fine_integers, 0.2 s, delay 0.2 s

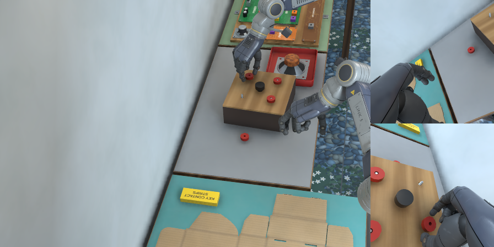R 586 -169 101, 0 0 -100, 68 74 0, 21, tips 15 22 124, 15 72 126, 7 44 74, -10 41 65, -21 39 59. L 401 184 191, 0 0 -100, -100 0 0, 84, tips 15 3 125, 24 -96 125, 7 -96 125, -10 -40 66, -21 -39 59. Base. Camera 424 1342 1288, 19 -71 -67, -98 -17 -10
58573,-16872,10059,11379,29239,-6,2100,1453,2190,12411,1475,7215,12572,665,4365,7387,-1016,4105,6480,-2150,3901,5913,40136,18407,19136,22170,-22224,-44,8355,1500,257,12457,2393,-9581,12548,690,-9617,12486,-1023,-3979,6637,-2132,-3938,5949,0,0,0

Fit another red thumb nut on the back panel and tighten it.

58615,-16979,9923,-223,31370,-76,2112,1466,2175,12412,1469,7192,12567,661,4382,7415,-1013,4053,6622,-2137,3908,5895,40140,18422,19130,22166,-22218,-39,8389,1513,289,12442,2388,-9569,12541,686,-9636,12486,-1031,-3982,6650,-2096,-3942,5951,-7,0,0
